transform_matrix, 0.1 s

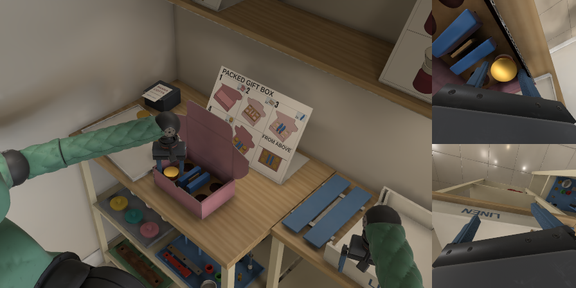R 598 -673 136, 0 0 -100, -1 100 0, 110. L 842 15 65, 0 0 -100, -36 93 0, 64. Base. Camera -239 -563 1225, 71 27 -65, 36 -93 0
right matrix: -1.000 -0.005 -0.004 0.598 -0.005 1.000 0.003 -0.673 0.004 0.003 -1.000 0.136; gripper: 0.110
left matrix: -0.934 -0.358 0.000 0.842 -0.358 0.934 -0.002 0.015 0.001 -0.002 -1.000 0.065; gripper: 0.064
base: 0.000 0.000 0.000

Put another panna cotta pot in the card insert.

right matrix: -1.000 -0.005 -0.005 0.598 -0.005 1.000 0.003 -0.673 0.005 0.003 -1.000 0.136
left matrix: -0.934 -0.358 0.004 0.843 -0.358 0.934 0.000 0.016 -0.003 -0.002 -1.000 0.087; gripper: 0.069
